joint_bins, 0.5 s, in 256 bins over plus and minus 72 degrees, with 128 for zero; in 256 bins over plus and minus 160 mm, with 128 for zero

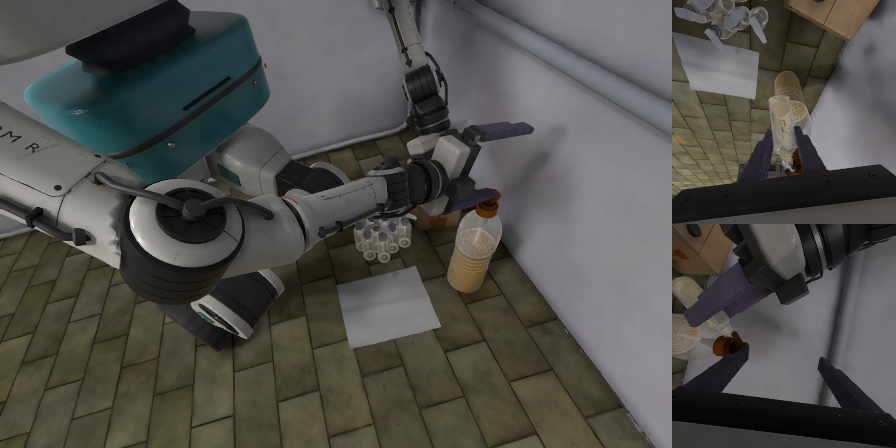R joints 51 -9 -108 58 128 23 31, 474 290 422, 51 81 -29, 15 24 96, 127. L joints 21 65 -71 100 25 -21 39, 410 294 292, 49 -27 -83, 45 89 -3, 37. Torso joints 12. Camera 500 -226 833, -43 49 -76, 84 52 -15

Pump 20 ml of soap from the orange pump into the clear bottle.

136 129 126 138 147 132 116 255 128 128 128 128 128 128 128 66 128
